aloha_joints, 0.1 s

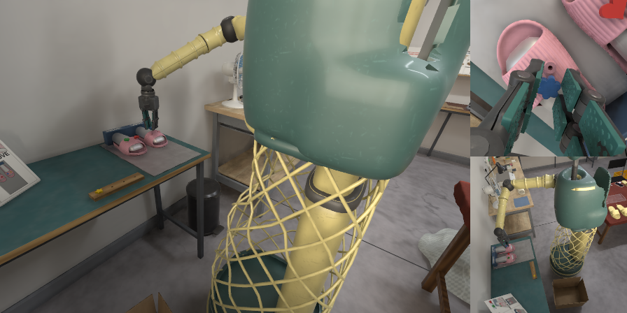R joints 88 23 62 89 89 61 -52, 764 -18 889, 1 1 -100, 88 47 1, 22. Torso joints 835. Base. Camera -172 645 1289, 47 -75 -46, -83 -56 7
[1.539, 0.395, 1.087, 1.546, 1.547, 1.067, -0.899, 0.20, 0.835, 0.000, 0.000, 0.000]

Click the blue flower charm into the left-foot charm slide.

[1.539, 0.391, 1.087, 1.542, 1.554, 1.075, -0.904, 0.00, 0.835, 0.000, 0.000, 0.000]
